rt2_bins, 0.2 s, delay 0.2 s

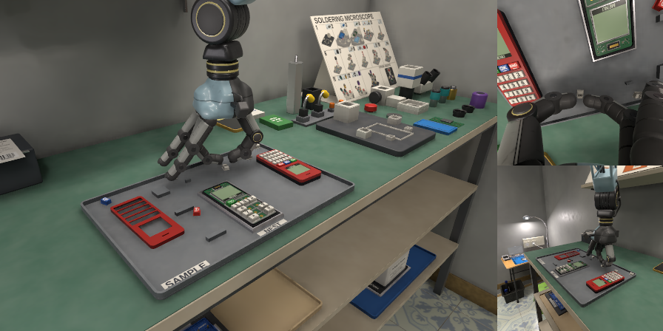R 523 -474 22, 0 0 -100, 66 75 0, 10, tips 0 -18 158, 30 118 163, 0 15 160, -30 121 160. Camera 170 102 345, 41 -80 -44, -89 -46 0

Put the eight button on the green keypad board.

0 128 129 123 128 128 130 242 128 129 128 128 131 125 128 128 128 128 127 129
